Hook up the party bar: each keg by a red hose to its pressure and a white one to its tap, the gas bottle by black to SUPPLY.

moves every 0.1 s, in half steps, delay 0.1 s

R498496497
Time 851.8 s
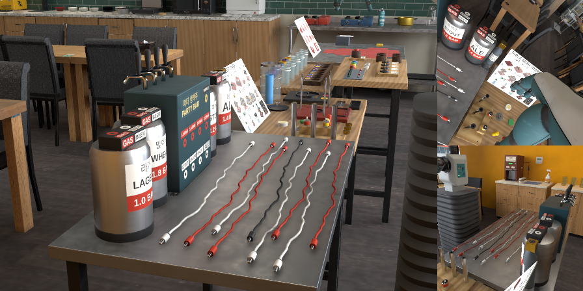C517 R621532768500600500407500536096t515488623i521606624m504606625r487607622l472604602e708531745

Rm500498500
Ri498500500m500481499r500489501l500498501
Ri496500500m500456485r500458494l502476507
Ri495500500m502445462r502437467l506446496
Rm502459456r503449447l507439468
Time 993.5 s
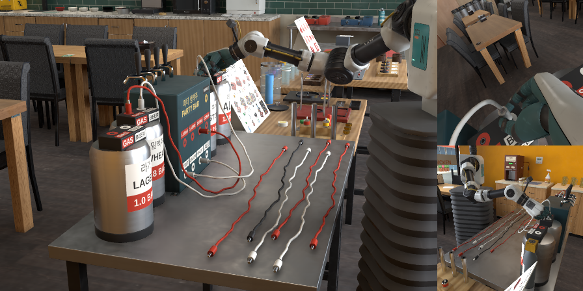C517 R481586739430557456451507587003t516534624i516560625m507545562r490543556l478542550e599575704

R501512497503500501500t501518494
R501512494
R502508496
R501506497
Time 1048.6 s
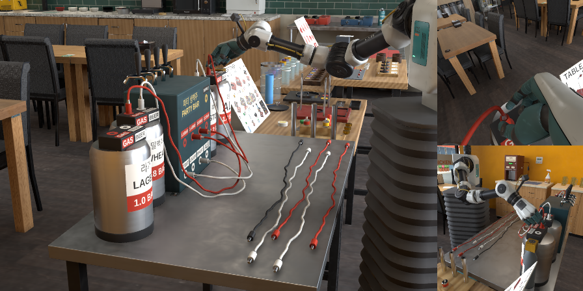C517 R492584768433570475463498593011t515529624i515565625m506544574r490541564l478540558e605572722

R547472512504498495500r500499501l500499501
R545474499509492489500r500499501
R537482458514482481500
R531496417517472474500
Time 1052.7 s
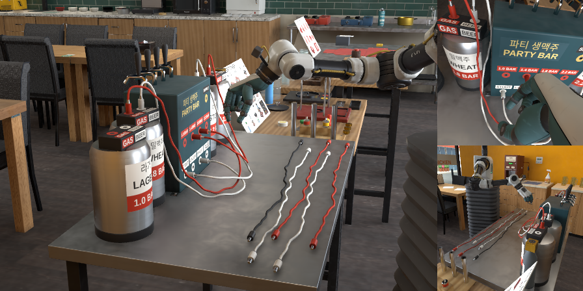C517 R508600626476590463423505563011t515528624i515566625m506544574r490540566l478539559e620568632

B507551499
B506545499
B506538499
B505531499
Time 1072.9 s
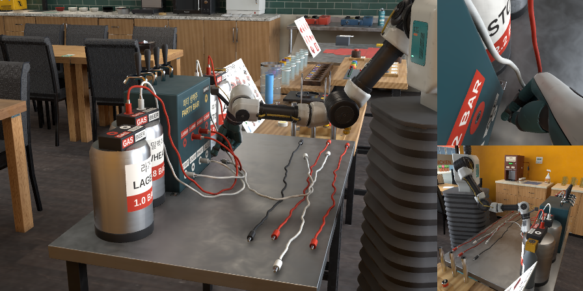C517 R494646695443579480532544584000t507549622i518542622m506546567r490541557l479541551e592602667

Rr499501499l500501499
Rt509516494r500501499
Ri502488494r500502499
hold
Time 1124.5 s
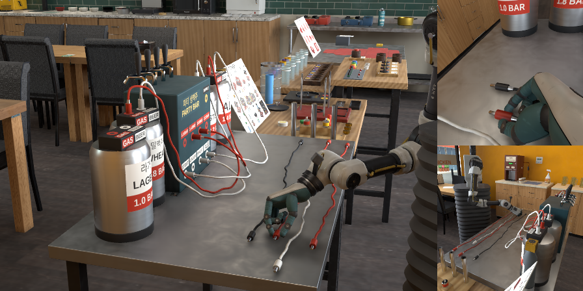C517 R532656565480574436405500530004t516532624i516558625m506544572r490541563l479539558e642614612

R501482497t499509497i501491497m500500497r500500497l501500498
R501470497t500506498i501494498m500500497l500500498
R502466499i501493498m500500497r500500497l500500498
R500476500m500500497l500500498
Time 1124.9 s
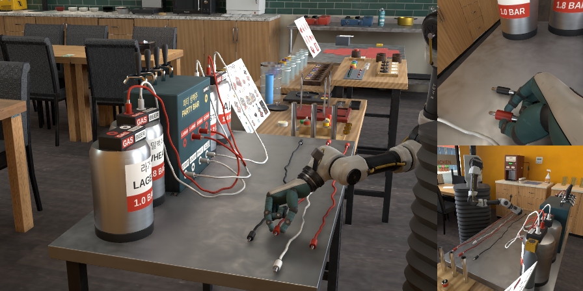C517 R532651565480574436405500530004t515532624i516558625m506544568r490541560l479540555e643613613

Rm500500497r500501497l500501498
hold
Rm500500497l500501498
R501494497
R500476500498504501500t501508498r500501499l500501499
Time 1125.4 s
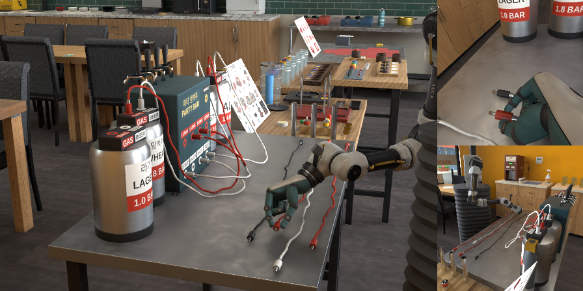C517 R532650565480574436405500530004t515532624i516558625m507545565r490541558l478541552e642613613

R496452505497508502500r500501499l500501499
R490424514494516506500i501492497m500501499
R485400524490526509500r500501499
R481386532487532513500t501509498i501491497
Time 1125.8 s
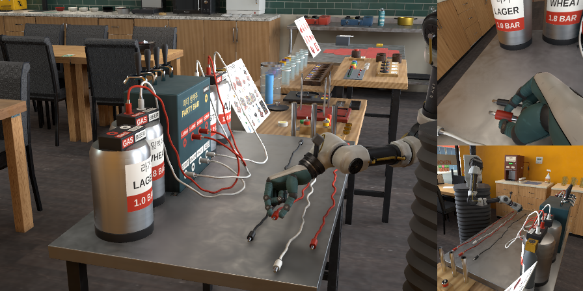C517 R530638567472571436408498539005t515532624i516558625m507545563r490542557l478542551e642612617

R480386535486534514500t502511497i502490497
R479386541485536517500t502513496i502488496
R477390544486536519500t502515496i503486495
R474396551487538521500t502517495i503484494
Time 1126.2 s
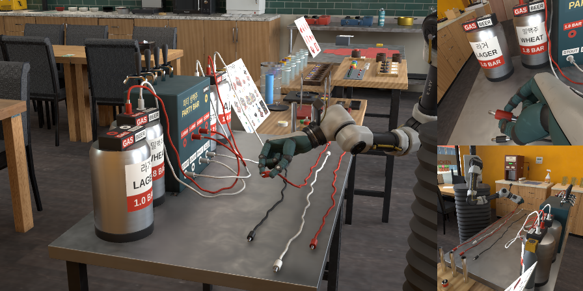C517 R525613576448560439421494561004t516532624i516558625m507546563r490543556l478542551e638609625

R473400559487542523500t502518494i503482493
R472410569491544526500
R469420579495546525500
R467436590500546524500
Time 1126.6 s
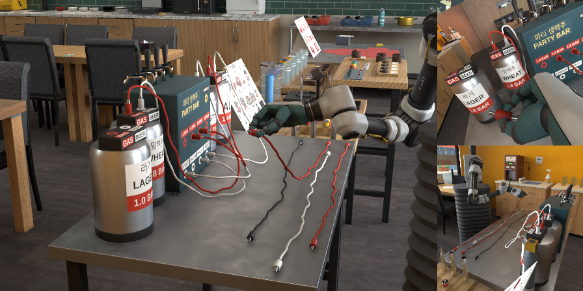C517 R519593591423544455445488583003t516533624i518558625m507545563r490543556l478542551e629603635

R465452598504548524500
R468468606509548520500
R468482611512546518500
R471494614514544514500
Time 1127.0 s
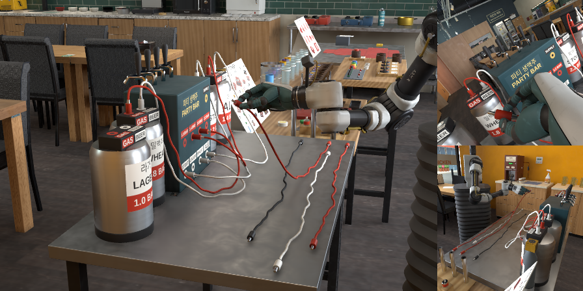C517 R511583614406531485478479595003t516533624i518558625m507545563r490543556l478542551e620594645

R474502616516542509500
R480510617513542505500
R483520618510540501500t503517494
R486532615507536496500
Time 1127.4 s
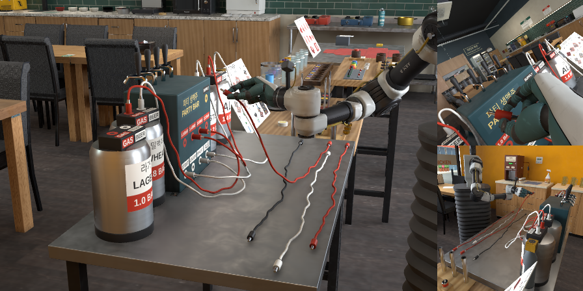C517 R506584640404524516508469595003t516533624i518558625m507545563r490543556l478542551e614587650

R490542610503534491500
R495554607497532485500
R498564600492530481500
R502572595488528475500
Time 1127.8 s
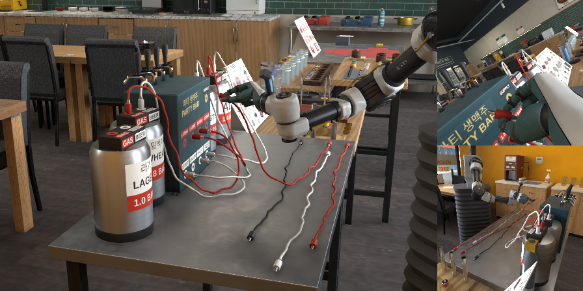C517 R504594665413531538528467590003t517533624i518558625m507545563r490543556l478542551e611585650

R503578587482526469500
R504578577477522462500
R501574567472518459500
R496558551468512459500
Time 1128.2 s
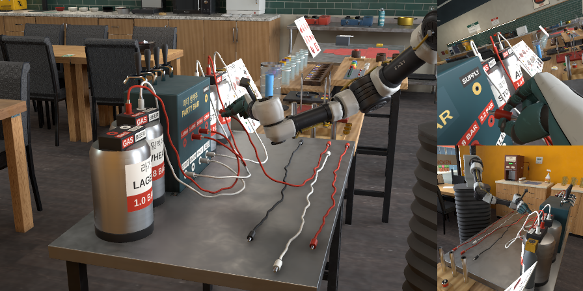C517 R504612683431556546536472589003t517533624i518558625m507545563r490543556l478542551e606586648

R490538536468506464500
R487518521475500473500
R490504509483498485500
R495496503490500492500
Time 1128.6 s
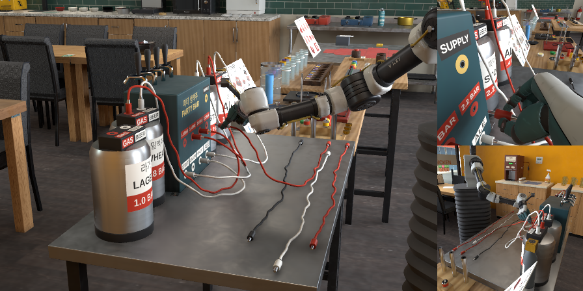C517 R502621690448578534534482592003t517533624i518558625m507545563r490543556l478542551e599583646

R501494497498500497500t503512496i500487495
Rt502507498i499492497m500500499
hold
R502496499i501493498
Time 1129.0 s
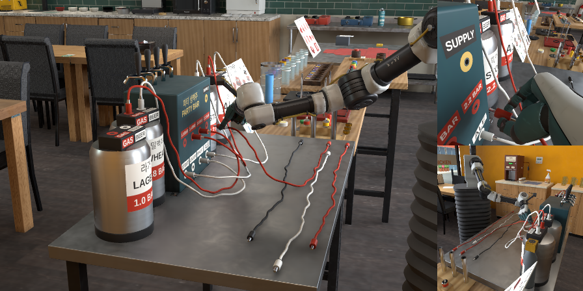C517 R502621690450580532534484593004t519532624i516558625m507545563r490543556l478542551e599583646

Rt499508498
hold
R499494503499492498500
R494494509498476494500
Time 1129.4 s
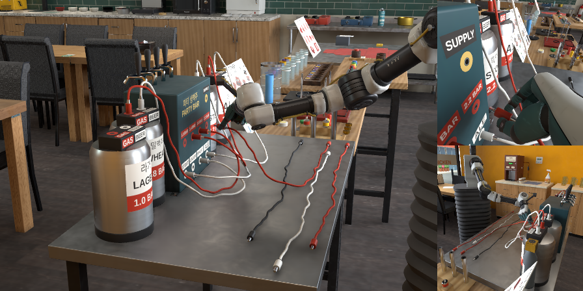C517 R502621690450580532533484593005t519532624i516558625m507545562r490543556l478542551e599582646

R486494512497472492500
R481494511498478494500t498507498i501492497
R483494507501486497500
hold
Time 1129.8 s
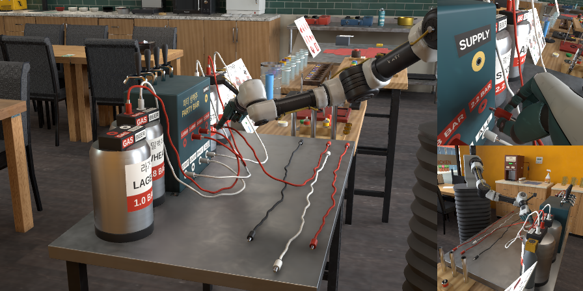C517 R498621693449583522516484597005t518532624i516558625m507545562r490543556l478542551e600579650

R500496500
hold
R503496498
Rt498508498
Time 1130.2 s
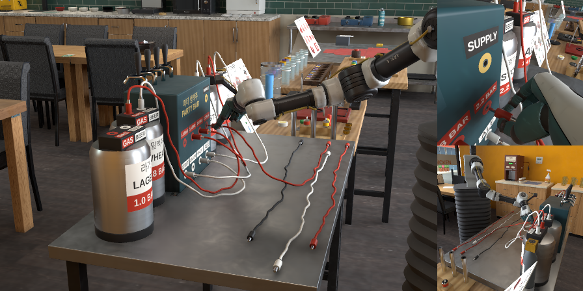C517 R498621693448583522515484598005t518532624i516558625m507545562r490543556l478542551e600579650

hold
R499496498499504498500
R496496498498508497500
R493494497
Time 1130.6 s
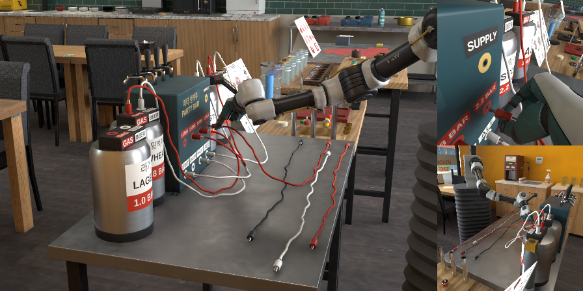C517 R497621693450583522516484597005t517532624i516558625m507545562r490543556l478542551e598580647

R492496498
R494496502
R496496501
Rt501510497i502490497
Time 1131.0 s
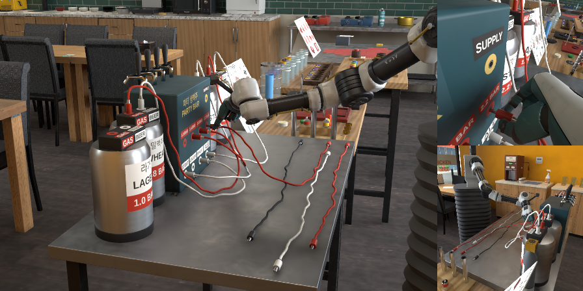C517 R496621693451584523518484597005t515532624i516558625m507545562r490543556l478542551e595581645

Rt502512496i502488496
R499496498t502514495i502487495
Rt502516495i502485494
R501496497t502518494i503482493
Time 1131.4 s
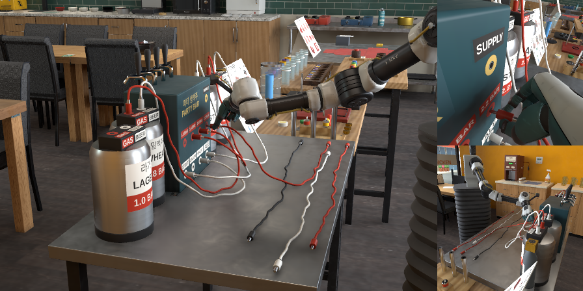C517 R496621693451584523518484597004t515533624i516558625m507545562r490543556l478542551e595581645

R506496494500506500500t503518494
R510496493500512500500
R510496493500514500500t502515495i502485494
R507494493501514502500t501510497i501491497
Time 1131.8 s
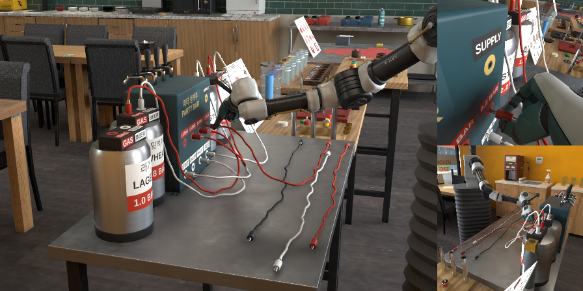C517 R496621693452584525523485596004t516533624i516557625m507545562r490543556l478542551e594582643

Rt501508498i501493498
hold
hold
hold
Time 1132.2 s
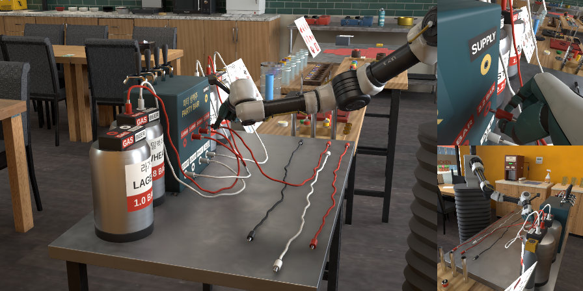C517 R497621692453584528528484595005t516532624i516558625m507545562r490543556l478542551e593583641

hold
R504492499
hold
hold
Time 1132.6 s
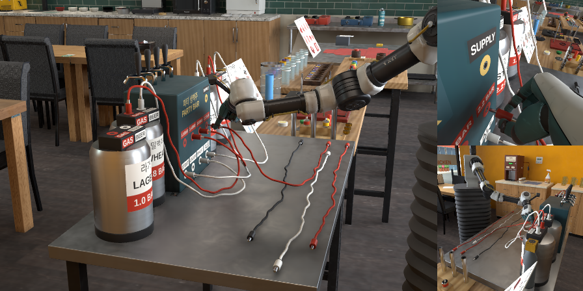C517 R497620693453584528528484595005t516532624i516558625m507545562r490543556l478542551e593582642

hold
hold
R500496500497496492500
R497496502495492489500
R494496502496494491500
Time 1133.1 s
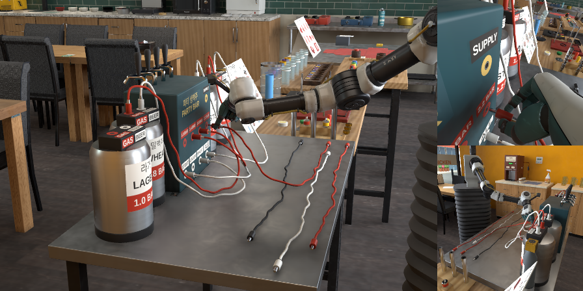C517 R497620693456586525525485596005t516532624i516558625m507545562r490543556l478542551e592582642

R493496500
R494496499
R496494501
hold
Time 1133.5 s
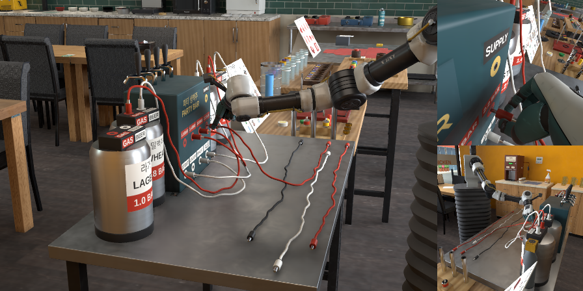C517 R495621693458587524524485596005t516532624i516558625m507545562r490543556l478542551e589581639

hold
Rt501510497i502490496
Rt500508498i501492497
Rt501510497i502490497
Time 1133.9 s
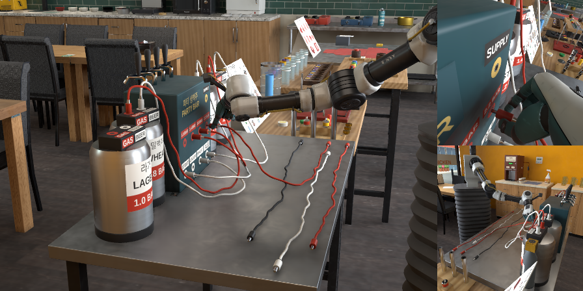C517 R495620693457587524524485596004t516532624i516558625m507545562r490543556l478542551e589581639

Rt501513496i502488496
Rt501515495i502486495
Rt502516495i503484494
Rt501514496i502485495
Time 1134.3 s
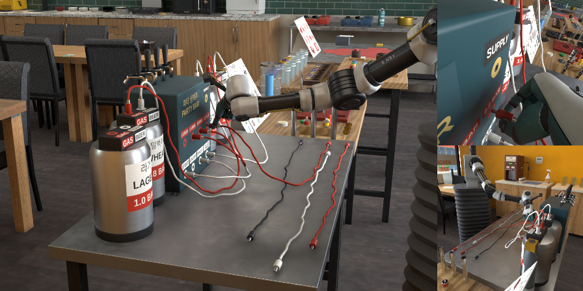C517 R495620693457587524524485596004t515533624i516558625m507545562r490543556l478542551e589581639

R501496497501502502500t501512496i502487495
R499496498t501514496i502486495
R499496498500502500500t501512496i502488495
R498496497500502500500t502515496i502486495
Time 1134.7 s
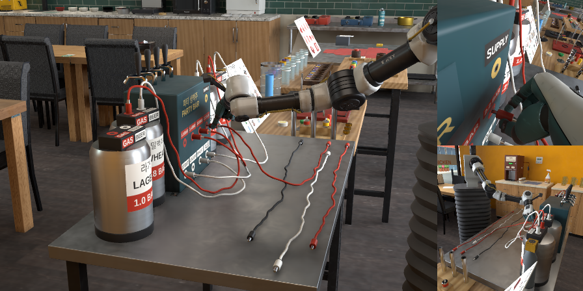C517 R495620694457587525525485596004t515533624i516558625m507545562r490543556l478542551e588582638

R496498498500502500500t503516495i503484494
R493498497501504502500t503518494i503482493
R492496498501506502500
R489496498499506503500
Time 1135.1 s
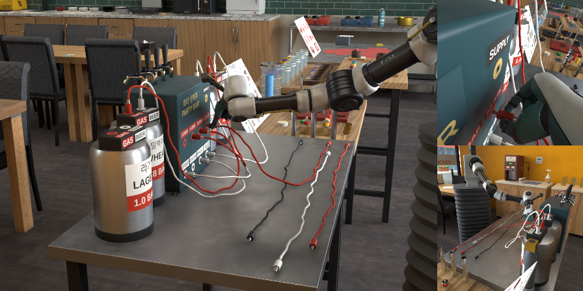C517 R494620694458587527528485595003t514533624i516558625m507545562r490543556l478542551e585581635

R491496497500506500500
R493496497500504500500
hold
R502498499501494502500t506517494
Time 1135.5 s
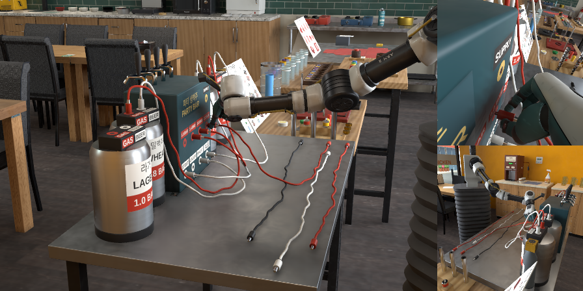C517 R493620694459587528532485594003t513534624i516558625m507545562r490543556l478542551e582581632

R506498498500488500500
R506498498
hold
R503496498500498500500
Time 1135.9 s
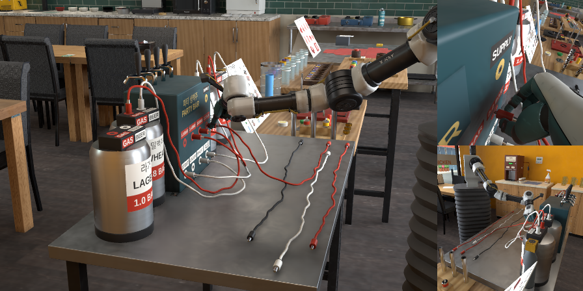C517 R494620694458587526527485595003t515533624i516558625m507545562r490543556l478542551e586581636

hold
R502496499
Rt502512496i502488495
Rt503510497i502490497
Rt502509497i501492497
Rt501503499i501497499
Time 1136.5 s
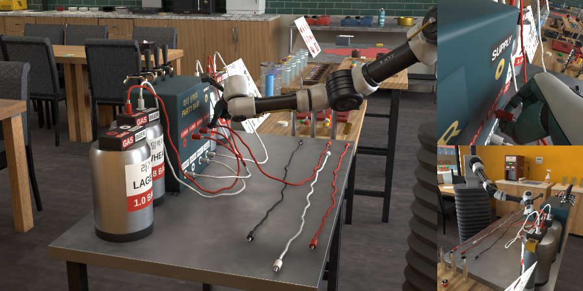C517 R494620694457587525526485595005t516532624i516558625m507545562r490543556l478542551e587581636

Rt500499500i500501500
Rt500497500i500503500
Ri499503500
hold
R506496498501502502500
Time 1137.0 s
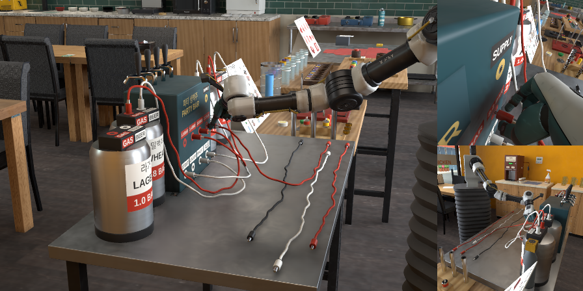C517 R493621694457587525526485595009t515529624i515561625m507545562r490543556l478542551e587581636

R517498493503508512500
R528502488507514522500
R532504486508516526500t500501500i500501500m500499503r500499502l500499502
R528504488508514526500i500502500m500499505l501498502
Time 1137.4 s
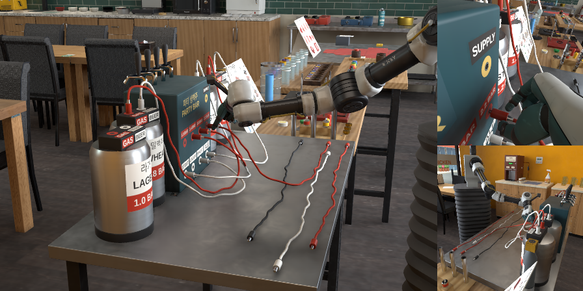C517 R497621693449579533536485592009t516529624i515562625m507545563r490543557l478542551e593584640

R517500493506508516500l501498503
Rm500500504r500497504l501498503
Rm500501504r500498506l501498503
R502496496500500500500m499501504l500500504
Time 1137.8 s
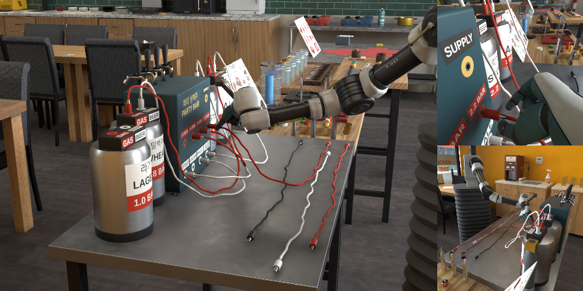C517 R499622692445575537540485590009t516530624i515564625m507544568r490540561l479539555e596585641

R503496498m500500502r500501503
Rm500500502r500500502l500501503
Rm500500502r500500502
hold
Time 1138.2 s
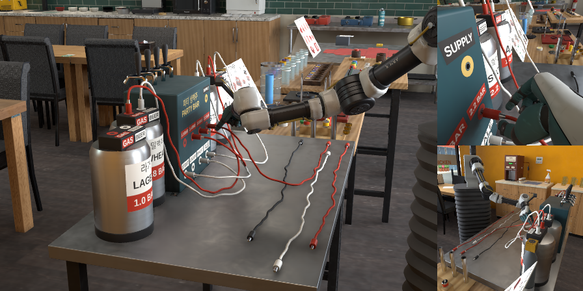C517 R499622692445575537540485590009t516530624i515564625m506545572r490540565l479539559e596585641

R501498497m500500502
R498500497
R498500497t499504500i500495500m500499502
R501498497
Ri500495500
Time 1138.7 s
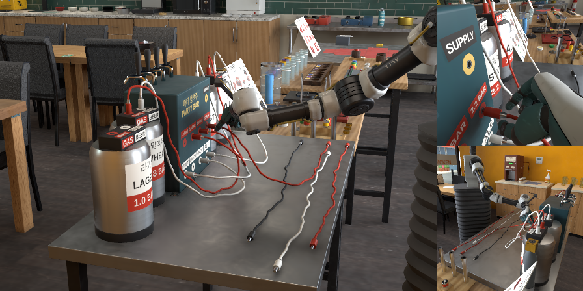C517 R499622692445575537540485590006t515532624i515562626m507544574r490540566l479539559e595586640

Rt500503500i501495500
Rt500503500i500495500
Rt500503500i501495500
Rt500504501i501495500
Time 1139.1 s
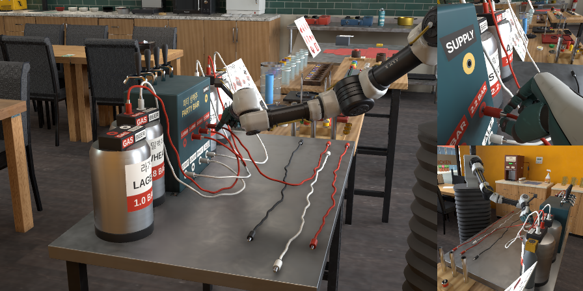C517 R499622692445575537540485590000t515535624i516556626m506544574r490540566l479539559e595586640

Rt501503499i501495498
R502496499t501509497i502489496m500500497r500501498l500500498
Rt501512496i502486495r500500497
R500494500t501512497m500500497l501500497
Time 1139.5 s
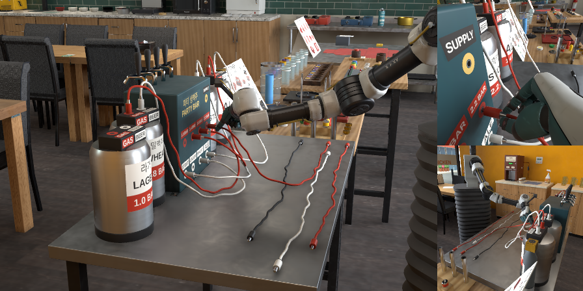C517 R499622692445575537540485590000t515536624i517554626m506544573r490541565l479539558e595586640

R500492500t501513497m500500497r500500497
R498490501t501514496i502486495m500500497r500500497l501501498
Rt502515495i503484494m500500497l500500498
R496494501t502517494i503482493m500500497r500500497l500500498
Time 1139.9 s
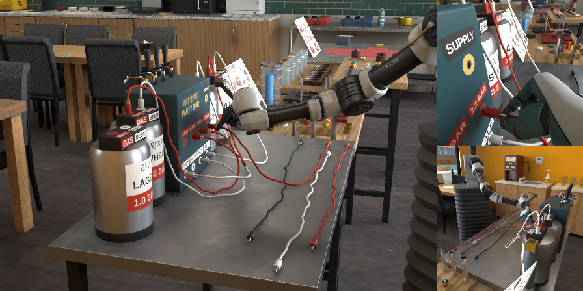C517 R499622692445575537540485590000t514537625i516554626m506544569r491540561l479540556e595586640

R490494499t503518493i504480492m500500497l500500498
R483494497t503519493m500500497r500501497l500501498
R481494496m500500497l500501498
R478494496r499501498l500501498
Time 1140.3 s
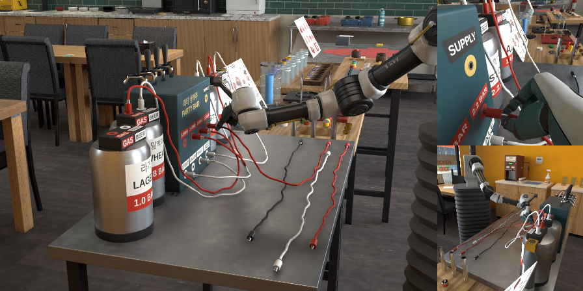C517 R498622692445575537541485590000t512538624i516555627m506544565r491541558l479540553e593586637

R476494497
R478494496i504478491m500501498r499501499l500501499
R483496497
hold
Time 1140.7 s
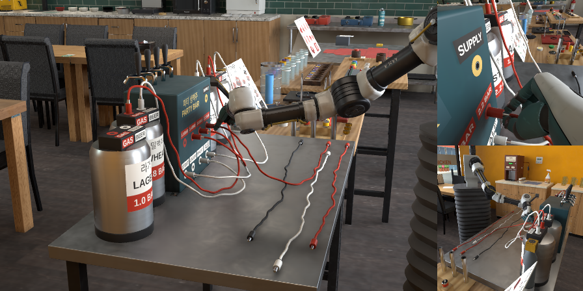C517 R496622692446575537541485590000t511540624i516556627m506545563r490542557l478542551e590586635

Rr500502499
hold
R491496497499498503500
R499496498
R502496499t505513495i503480492m500500501r500500501
